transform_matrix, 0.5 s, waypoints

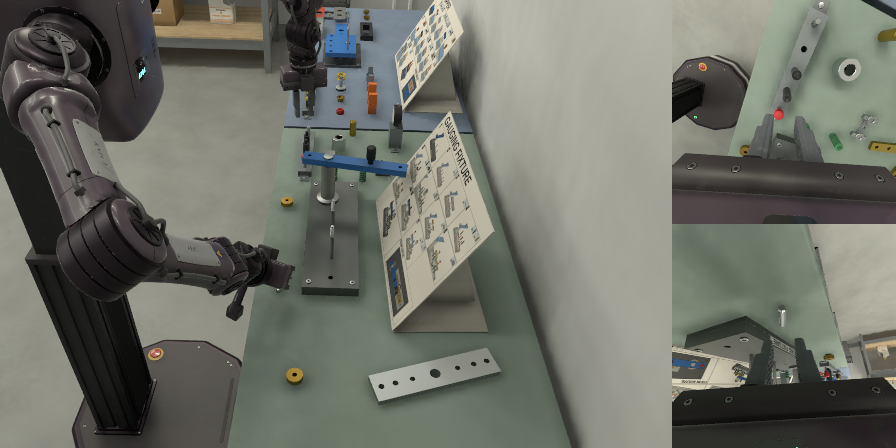R 361 -92 913, 27 65 -71, -92 38 0, 24. L 386 385 1025, 0 -1 -100, 96 28 0, 24. Base. Camera 465 -946 1754, 1 77 -64, 100 1 3
right matrix: -0.267 -0.924 0.272 0.361 -0.653 0.381 0.654 -0.092 -0.708 -0.003 -0.706 0.913; gripper: 0.024
left matrix: -0.279 0.960 0.000 0.386 0.960 0.279 -0.006 0.385 -0.006 -0.002 -1.000 1.025; gripper: 0.024
base: 0.000 0.000 0.000

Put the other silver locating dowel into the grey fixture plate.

left matrix: -0.048 0.999 -0.003 0.393 0.999 0.048 -0.003 0.503 -0.003 -0.003 -1.000 0.973
